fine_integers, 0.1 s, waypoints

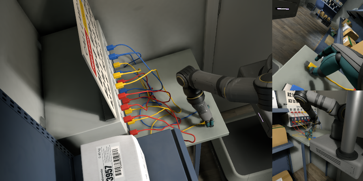R 351 57 867, -18 0 -98, -1 100 0, 12, tips 13 22 104, 13 57 105, 5 36 62. Base. Camera 565 491 1883, 2 -54 -84, -96 22 -17
35065,5670,86677,216,-29559,-7,1235,1295,2182,10370,1307,5719,10472,534,3636,6188,0,0,0

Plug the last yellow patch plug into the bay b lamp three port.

36626,5318,86277,310,-26826,40,1172,1295,2082,10470,1307,5819,10572,534,3636,6288,-25,9,4
